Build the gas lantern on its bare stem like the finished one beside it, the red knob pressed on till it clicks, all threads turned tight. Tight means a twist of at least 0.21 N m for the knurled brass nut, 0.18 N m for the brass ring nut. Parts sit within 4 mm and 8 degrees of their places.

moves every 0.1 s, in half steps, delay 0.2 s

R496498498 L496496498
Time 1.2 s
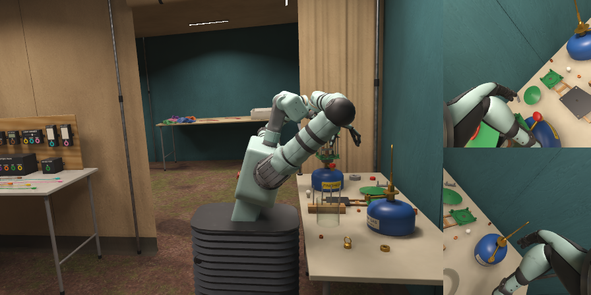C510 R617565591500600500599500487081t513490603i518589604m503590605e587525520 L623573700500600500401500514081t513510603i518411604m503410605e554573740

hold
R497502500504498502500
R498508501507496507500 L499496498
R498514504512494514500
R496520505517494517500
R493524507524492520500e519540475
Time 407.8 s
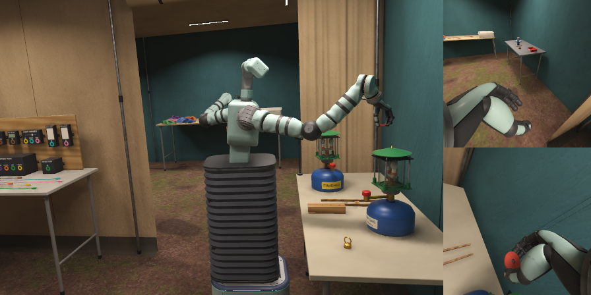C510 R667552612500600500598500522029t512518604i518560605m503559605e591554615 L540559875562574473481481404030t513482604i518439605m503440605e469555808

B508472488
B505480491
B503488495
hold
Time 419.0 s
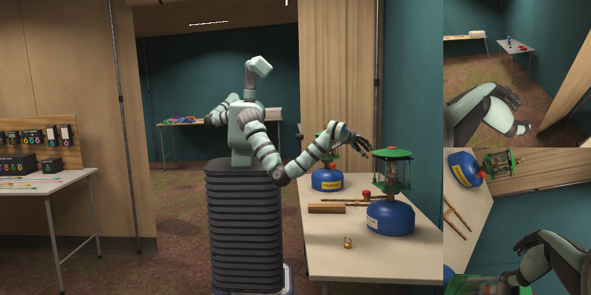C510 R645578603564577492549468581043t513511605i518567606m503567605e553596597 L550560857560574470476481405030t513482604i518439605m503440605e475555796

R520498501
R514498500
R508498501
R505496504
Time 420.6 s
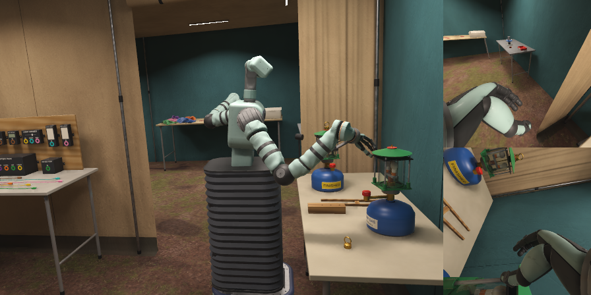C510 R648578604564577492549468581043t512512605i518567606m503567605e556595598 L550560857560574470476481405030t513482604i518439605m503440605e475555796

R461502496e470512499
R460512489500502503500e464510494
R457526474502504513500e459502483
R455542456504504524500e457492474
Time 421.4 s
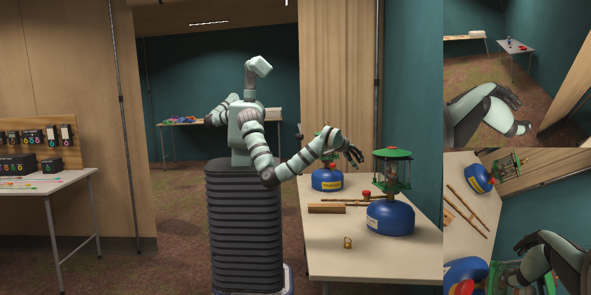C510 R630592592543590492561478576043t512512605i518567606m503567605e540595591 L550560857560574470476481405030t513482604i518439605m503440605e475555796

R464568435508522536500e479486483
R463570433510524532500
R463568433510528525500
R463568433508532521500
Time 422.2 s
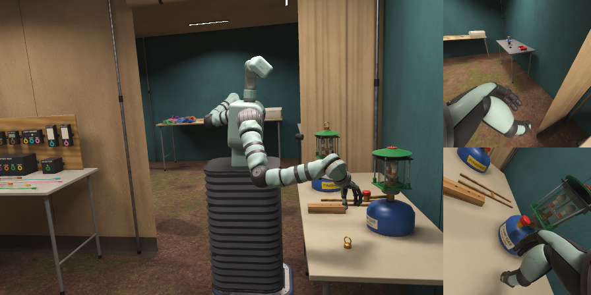C510 R612624562502600499591498542043t512512605i518567606m503567605e531593587 L550560857560574470476481405030t513482604i518439605m503440605e475555796

R472562453500526503500e494516516
R483552468498518501500e499514513
R491536484498510501500
R498520494
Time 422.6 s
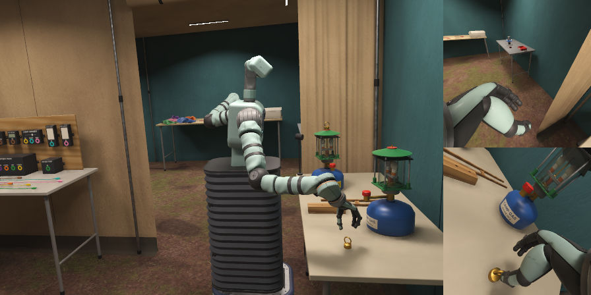C510 R605639552500600501597500524043t512512605i518567606m503567605e530596591 L550560857560574470476481405030t513482604i518439605m503440605e475555796

R499508498
R500500500
hold
hold
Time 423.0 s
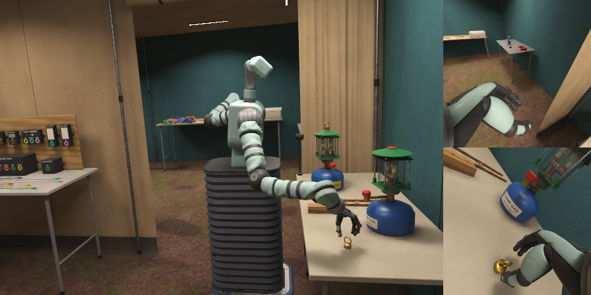C510 R605642551499600500598501522043t512512605i518567606m503567605e530597591 L550560857560574470476481405030t513482604i518439605m503440605e475555796

hold
hold
R503498500
hold
R501498502
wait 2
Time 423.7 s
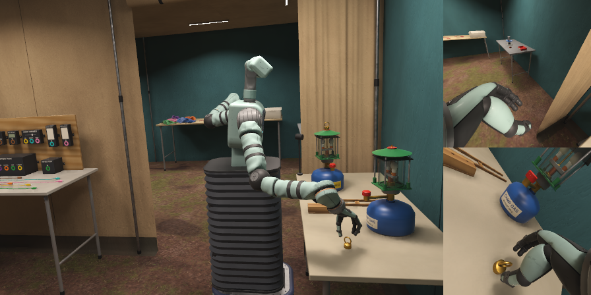C510 R605642551499600500598501522043t512512605i518567606m503567605e530597591 L550560857560574470476481405030t513482604i518439605m503440605e475555796

R501506502t500503500i500497500m500497500
R501516502i500498500m500499500
R500526500499498498500t501510498i500493499m500496499
R500534500t500502500i500498500m500499500
R502534499t501509498i500493499m500496499
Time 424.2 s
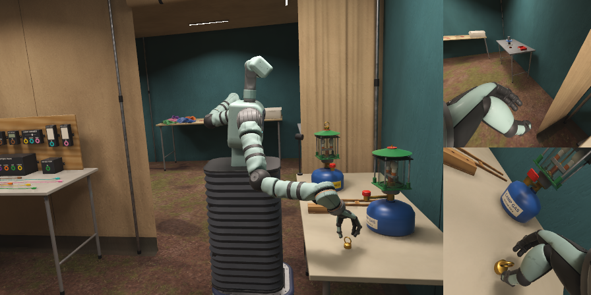C510 R605645551500600500597500522038t512514605i518565606m503565605e531598592 L550560857560574470476481405030t513482604i518439605m503440605e475555796

R502528499t500497500i500501500m500499500
R501520502
R501512502t499495501
R500504500
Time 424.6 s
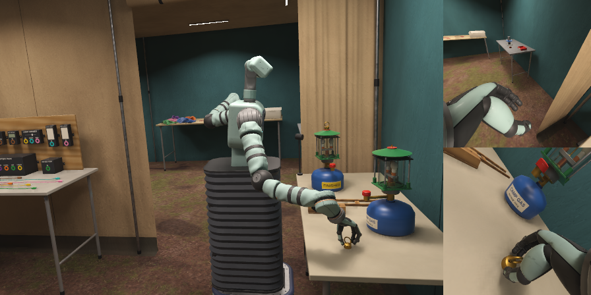C510 R605652551500600500597500523030t513519604i518561605m503562605e533599594 L550560857560574470476481405030t513482604i518439605m503440605e475555796

R500500500500498500500m500501500
hold
hold
Rt500503500i500498500m500498500
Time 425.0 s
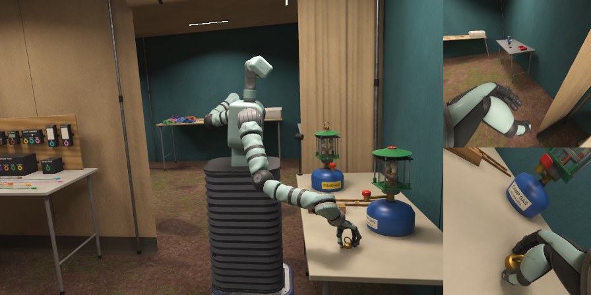C510 R606654551500600500597500524035t512515604i518563605m503563605e534599594 L550560857560574470476481405030t513482604i518439605m503440605e475555796

Rt500505500i500496500m500496500
Rt500505500i500496500m500496500
Rt500505500i500496500m500496500
Rt500504500i500496500m500496500
Rt500504500i500496500m500496500
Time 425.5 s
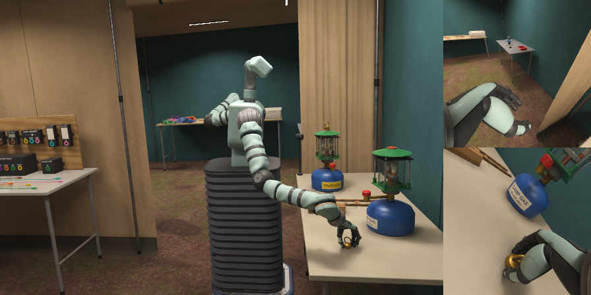C510 R606654551500600500597500524026t513520604i518559605m503559605e534599594 L550560857560574470476481405030t513482604i518439605m503440605e475555796

Rt500504500i500496500m500496500
Rt500499500i500501500m500498500
Rt501508498i500496499
Rt501516495i499491497m500496498
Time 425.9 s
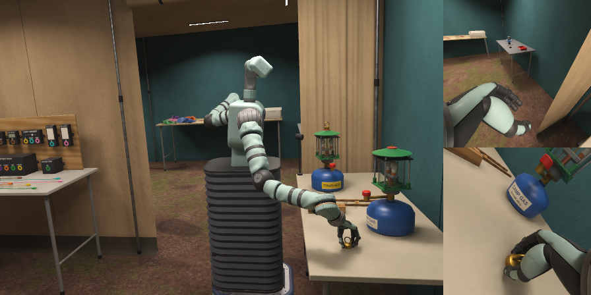C510 R606653551500600500597500524022t513522605i518556605m503556605e534599594 L550560857560574470476481405030t513482604i518439605m503440605e475555796

R500494500t502522492i499487495m500494497
R501476502t502520493i499487496
R505454504t502520493m501493497
R510432508502496496500i500487496
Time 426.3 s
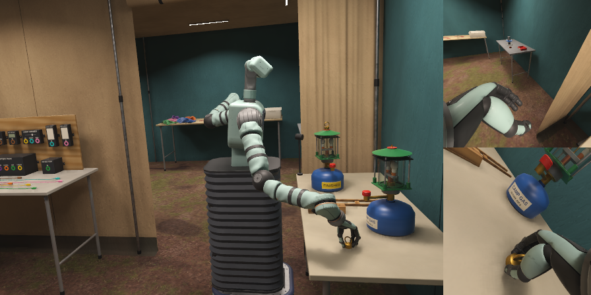C510 R606652551500600500597500524018t513525604i518555605m503556605e533599593 L550560857560574470476481405030t513482604i518439605m503440605e475555796

R518412512505490494500
R522396514504484492500
R526390516504482492500e509472474
R528388519505482494500e518468473
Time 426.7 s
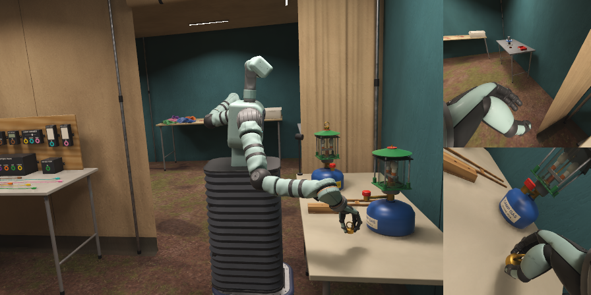C510 R609633553504600502595496530018t513524604i519555605m504556605e531595589 L550560857560574470476481405030t513482604i518439605m503440605e475555796

R531386520504482495500
R534388520502484496500
R536388521502484496500
R541390520502486499500
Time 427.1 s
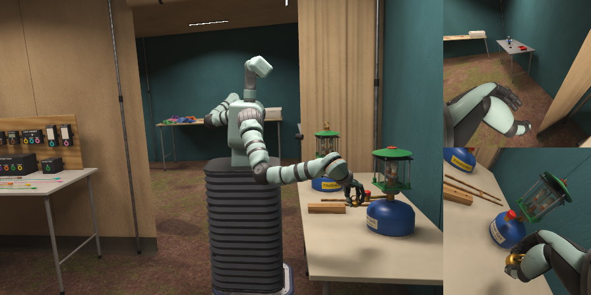C510 R616609557507600505590491542018t513524604i519555605m504556605e535586582 L550560857560574470476481405030t513482604i518439605m503440605e475555796

R544392518500488500500
R551396518498490501500e561438482
R558400520498494504500e569438491
R568406521498496504500e576434501
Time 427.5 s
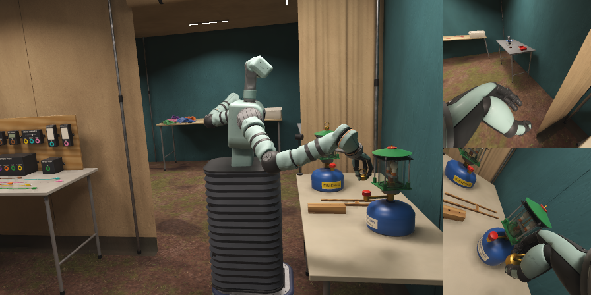C510 R626586562507600505586492551018t513524604i519555605m504556605e546572576 L550560857560574470476481405030t513482604i518439605m503440605e475555796

R575412523497498502500
R578422536497500502500
R581436550495504503500
R581452563495506503500
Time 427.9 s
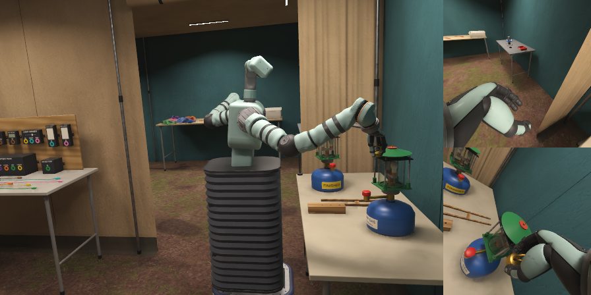C510 R642567567503600503585496553018t513524604i519555605m504556605e564557578 L550560857560574470476481405030t513482604i518439605m503440605e475555796

R576468574497506502500
R562488569498504501500
R547502553500504500500
R526512531
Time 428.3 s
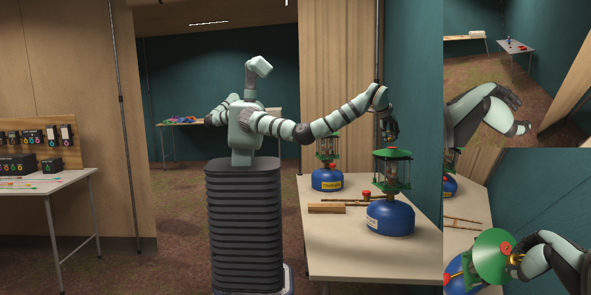C510 R658560582500600500587500549018t513525604i519555605m504556605e578550586 L550560857560574470476481405030t513482604i518439605m503440605e475555796

R511512512
R502508503
R498502501
hold
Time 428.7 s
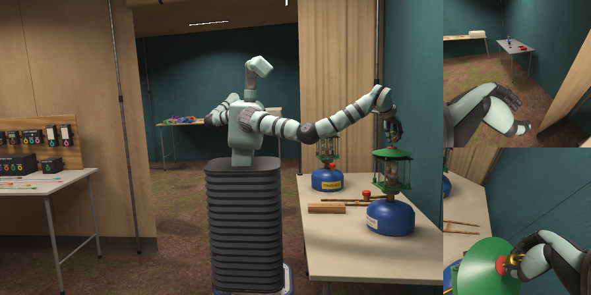C510 R662563586500600501588500548018t513525604i519555605m504556605e581552589 L550560857560574470476481405030t513482604i518439605m503440605e475555796

hold
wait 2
R497496500
R494496499
hold
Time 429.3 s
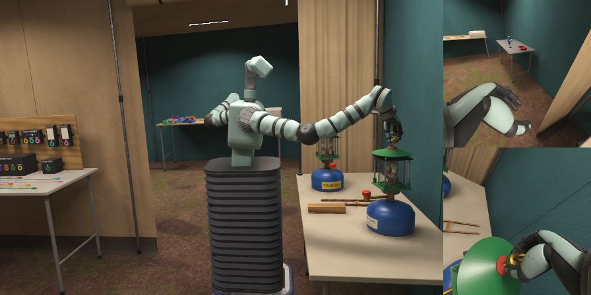C510 R662563586500600501588499548018t513525604i519555605m504556605e581552589 L550560857560574470476481405030t513482604i518439605m503440605e475555796

hold
hold
R498498501501500502500
R498502501506500505500t503520493m500492498
R497506502509500506500
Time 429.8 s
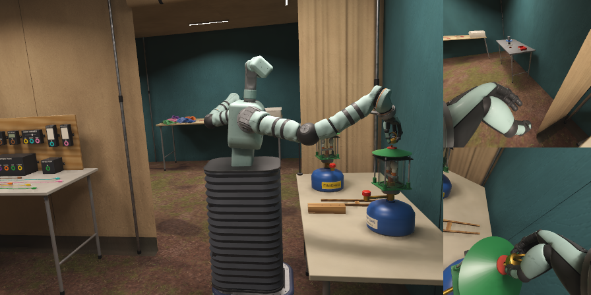C510 R662563586500600501588500548018t513525604i519555605m504556605e581552589 L550560857560574470476481405030t513482604i518439605m503440605e475555796

R497506502
R497506500
R497504500
R498502501
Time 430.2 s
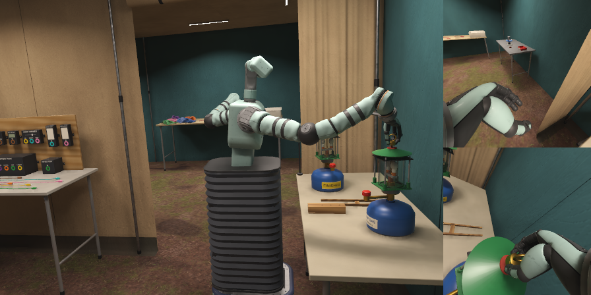C510 R662566586497600505588500548018t513525604i519555605m504556605e581552589 L550560857560574470476481405030t513482604i518439605m503440605e475555796

R498502501
R497502500
hold
hold
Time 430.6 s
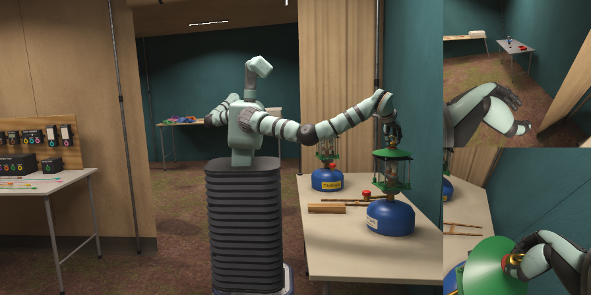C510 R662567586497600505588500548018t514525604i519555605m504556605e581553589 L550560857560574470476481405030t513482604i518439605m503440605e475555796

R499500498504500502500
R499502496508500504500
R499502496506500505500
R498504497505500504500
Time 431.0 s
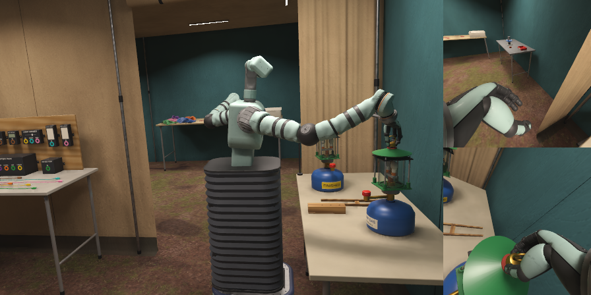C510 R662567586496600508588500548018t514525604i519555605m504555605e581552589 L550560857560574470476481405030t513482604i518439605m503440605e475555796

R498504497
hold
hold
R499502498498518501500
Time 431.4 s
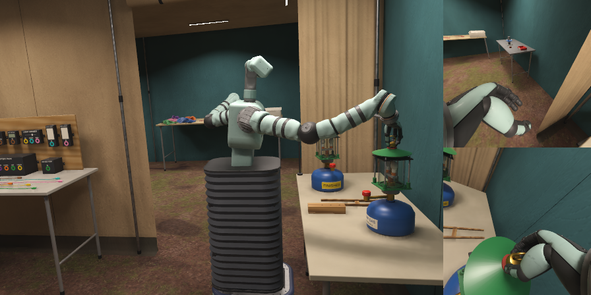C510 R662567586495599510588500548018t514525604i519555605m504555605e582551590 L550560857560574470476481405030t513482604i518439605m503440605e475555796

R498502497498540501500
R498504497501562502500e466536480
R498504497501580502500t500519494i498487496m500492497
R498502497500588500500
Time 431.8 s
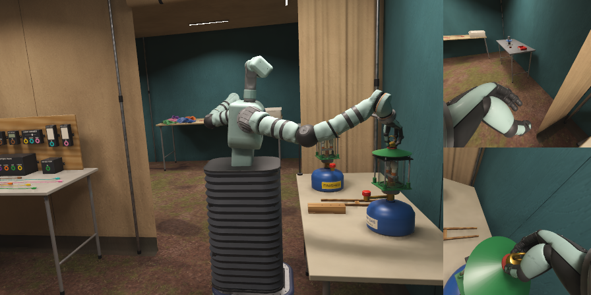C510 R662567586497599511597501522018t514525604i519555605m504556605e578556587 L550560857560574470476481405030t513482604i518439605m503440605e475555796

R496504498500588500500
R497504500500588500500e497502500
R498504497501590502500
R498504497501590502500
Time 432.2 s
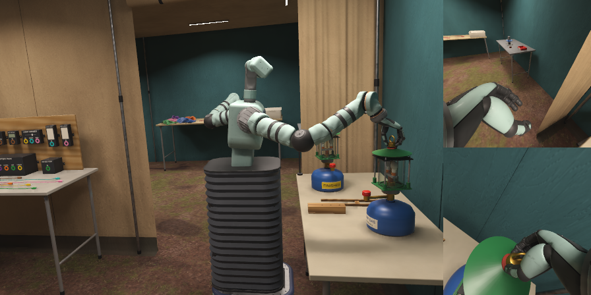C510 R662567586504599511591501458018t513525604i518555605m503556605e574558584 L550560857560574470476481405030t513482604i518439605m503440605e475555796

R497504500498588501500
R497504500498588501500
R498502497498586501500
R496502498498568501500
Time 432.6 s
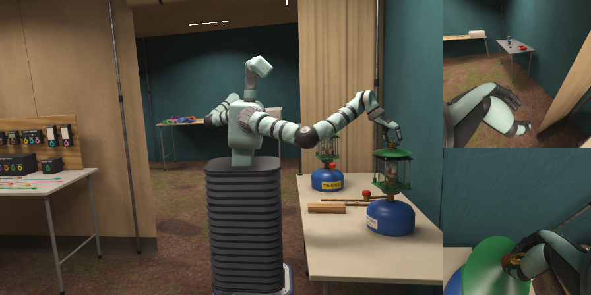C510 R662567586510599506544501410018t513525604i518555605m503555605e581555590 L550560857560574470476481405030t513482604i518439605m503440605e475555796

R496502498498548501500
R496502498500528500500
R496502498500512500500
hold
